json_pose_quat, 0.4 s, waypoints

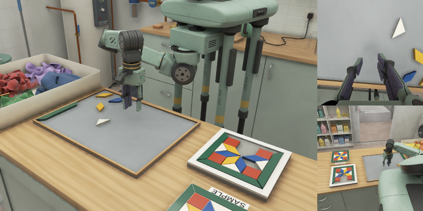R 576 54 75, 0 0 -100, 26 -97 0, 40. Base. Camera 1187 822 576, -62 -64 -46, -72 69 1
{"arm": {"position": [0.576, 0.054, 0.075], "rotation": [0.002, -0.991, -0.131, -0.001], "gripper": 0.040}, "base": [0.000, 0.000, 0.000]}

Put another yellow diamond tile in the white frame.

{"arm": {"position": [0.611, -0.095, 0.063], "rotation": [0.000, -0.965, -0.263, 0.001]}}
